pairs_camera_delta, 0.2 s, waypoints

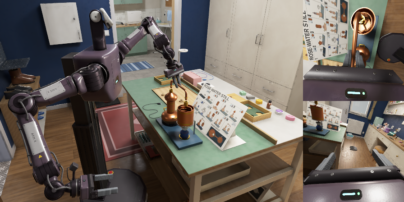R -158 329 853, 94 0 33, 33 10 -94, 110. L 165 -97 1319, 32 86 39, -89 41 -18, 11. Base. Camera 1634, -3 -89 -45

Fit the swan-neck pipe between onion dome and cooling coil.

R: position x=+0 y=-1 z=+1 rotation rx=-0.1 ry=+0.0 rz=-0.1 | L: position x=+0 y=+8 z=+3 rotation rx=+0.0 ry=-0.1 rz=-0.4 grip=-10 | base forward=+0 left=-1 turn_left=+0.0
